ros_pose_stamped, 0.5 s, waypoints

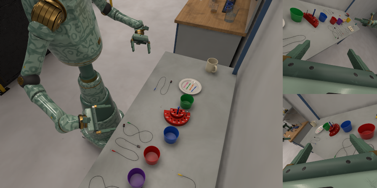R 279 -472 261, 86 41 -30, 30 -89 -35, 110. L 393 102 258, 16 -90 -40, -89 -30 34, 110. Base. Camera 488 -983 1033, -6 66 -75, 100 7 -2
right_pose: {position: {x: 0.2788, y: -0.4723, z: 0.2613}, orientation: {x: -0.807, y: -0.030, z: -0.541, w: 0.236}}
right_gripper: {position: 0.1100}
left_pose: {position: {x: 0.3930, y: 0.1016, z: 0.2583}, orientation: {x: 0.729, y: -0.408, z: 0.345, w: 0.427}}
left_gripper: {position: 0.1100}
base: {forward: 0.0000, left: 0.0000, turn_left: 0.000}

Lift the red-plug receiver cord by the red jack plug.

right_pose: {position: {x: 0.2785, y: -0.4729, z: 0.2608}, orientation: {x: -0.807, y: -0.030, z: -0.541, w: 0.237}}
left_pose: {position: {x: 0.3928, y: 0.1011, z: 0.2582}, orientation: {x: 0.729, y: -0.408, z: 0.346, w: 0.427}}
base: {forward: 0.0374, left: 0.0100, turn_left: 0.000}
